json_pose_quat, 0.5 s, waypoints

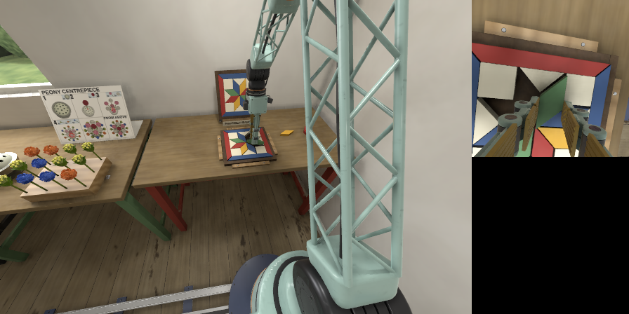R 706 11 68, -18 0 -98, -98 0 18, 37. Base. Camera 58 199 652, 66 -9 -75, -13 -99 0
{"arm": {"position": [0.706, 0.011, 0.068], "rotation": [0.065, 0.704, -0.704, -0.065], "gripper": 0.037}, "base": [0.000, 0.000, 0.000]}

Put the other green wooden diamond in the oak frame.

{"arm": {"position": [0.706, 0.011, 0.048], "rotation": [0.063, 0.705, -0.704, -0.064], "gripper": 0.028}, "base": [0.000, 0.001, 0.000]}
